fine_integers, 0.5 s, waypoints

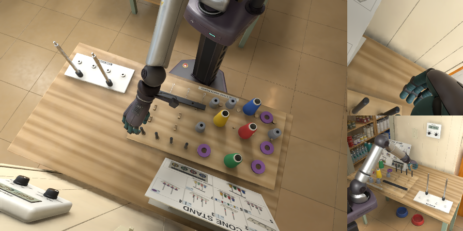R 667 131 121, 6 0 -100, 99 10 6, 28, tips 15 25 124, 21 68 125, 4 68 125, -13 69 122, -28 70 109. Base. Camera 764 361 871, -27 -20 -94, -65 76 2
66664,13063,12053,20749,22988,684,2782,1518,2536,12436,2064,6812,12525,379,6823,12503,-1294,6934,12198,-2783,7042,10871,0,0,0

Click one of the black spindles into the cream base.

66693,13054,7674,20753,23000,707,2802,1529,2505,12442,2062,6818,12523,377,6831,12533,-1296,6928,12201,-2791,7044,10869,-9,10,3
